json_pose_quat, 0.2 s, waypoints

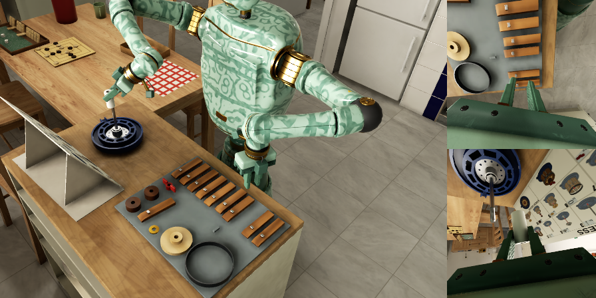R 501 -204 254, 48 -55 -68, 75 66 0, 27. L 382 370 180, 0 -1 -100, -95 32 0, 24. Base. Camera 1035 870 1033, -54 -52 -66, -71 70 4
{"right": {"position": [0.501, -0.204, 0.254], "rotation": [0.364, 0.379, 0.834, -0.164], "gripper": 0.027}, "left": {"position": [0.382, 0.370, 0.180], "rotation": [0.002, 0.582, -0.813, 0.003], "gripper": 0.024}, "base": [0.000, 0.000, 0.000]}

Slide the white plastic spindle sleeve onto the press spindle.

{"right": {"position": [0.498, -0.219, 0.260], "rotation": [0.359, 0.403, 0.823, -0.175], "gripper": 0.000}, "left": {"rotation": [0.003, 0.582, -0.813, 0.002]}}
